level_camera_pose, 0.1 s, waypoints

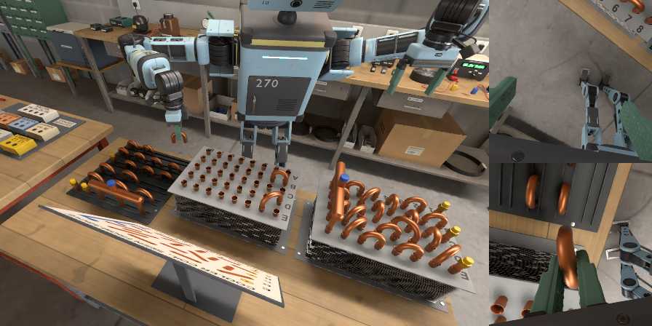R -228 512 708, 0 100 0, -10 0 99, 14. L 508 265 637, 0 100 0, -100 0 -4, 110. Base. Camera 705, 3 67 74, 100 -5 0
R443628427500600500490500599014 L627566409500600500400500496110 B500500500

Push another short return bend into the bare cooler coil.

R458623417500600500467500594000
